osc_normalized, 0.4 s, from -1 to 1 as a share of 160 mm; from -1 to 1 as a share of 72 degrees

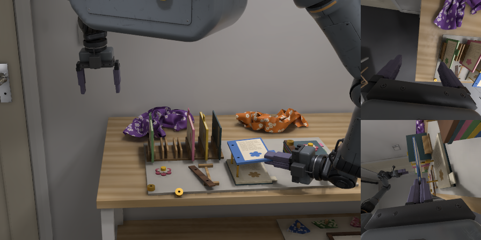R 396 -121 85, 8 99 -7, 5 -7 -100, 6. L 318 397 227, 7 -2 -100, 46 -89 5, 94. Base. Camera -886 -515 731, 82 43 -38, 47 -88 1

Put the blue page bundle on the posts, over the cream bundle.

[0.003, 0.006, -0.022, 0.000, 0.000, 0.000, 1.00, 0.000, 0.000, 0.000, 0.000, 0.000, 0.000, -1.00, 0.000, 0.000, 0.000]
